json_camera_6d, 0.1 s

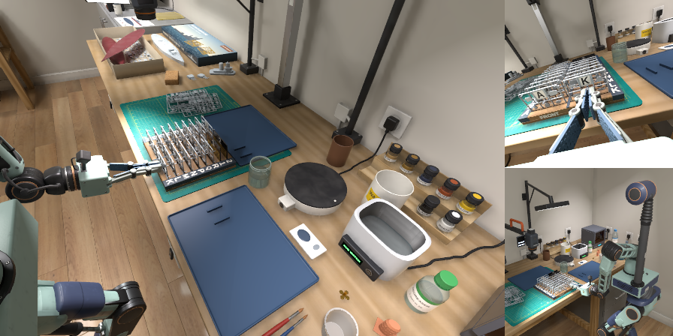R -288 -2 729, 81 -14 57, 53 61 -59, 3. Base. Camera 1338, 6 -73 -68
{"arm": {"position": [-0.288, -0.002, 0.729], "rotation": [0.261, -0.780, -0.569, 0.527, 0.609, -0.593], "gripper": 0.003}, "base": [0.000, 0.000, 0.000]}

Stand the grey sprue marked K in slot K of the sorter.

{"arm": {"position": [-0.289, 0.000, 0.732], "rotation": [0.260, -0.786, -0.562, 0.528, 0.603, -0.599], "gripper": 0.000}, "base": [0.000, 0.000, 0.000]}
